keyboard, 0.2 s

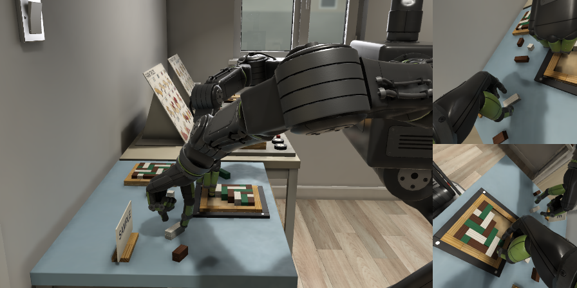R -8 383 934, 0 95 31, -1 31 -95, 11, tips 15 28 124, 15 65 126, 6 43 74, -10 40 66, -21 39 59. L -84 381 751, 1 100 0, 84 -1 -54, 20, tips 15 -23 124, 15 -71 125, 6 -44 74, -10 -40 66, -21 -39 60. Base. Camera 419, 0 28 96, 100 -1 0

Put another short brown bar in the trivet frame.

R> a12 r14 w2 e3 z8 thumb 0 -6 0 index 0 7 0
